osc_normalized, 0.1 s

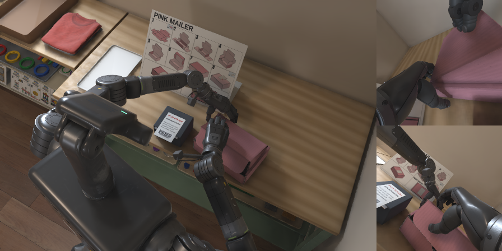R 444 34 886, 42 30 -86, 76 40 51, 70, tips 16 3 124, 21 88 125, 4 88 125, -12 89 122, -27 90 109. L 567 77 776, -11 -24 -96, -50 85 -16, 79, tips 15 0 124, 21 -94 125, 4 -93 125, -12 -94 122, -27 -95 107. Base. Camera -82 -318 1924, 40 35 -84, 67 -74 1

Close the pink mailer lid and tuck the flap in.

[0.000, 0.000, 0.000, 0.000, 0.000, 0.000, -0.13, -0.001, 0.007, 0.001, 0.000, 0.000, 0.000, 0.000, 0.000, 0.000, 0.000, 0.000, 0.000, 0.000, 0.000, 0.000, 0.000, 0.000, 0.000, 0.000, 0.000, 0.000, -0.63, 0.000, 0.000, 0.000, 0.000, 0.000, 0.000, 0.000, 0.000, 0.000, 0.000, 0.000, 0.000, 0.000, 0.000, 0.000, 0.000, 0.000, 0.000]
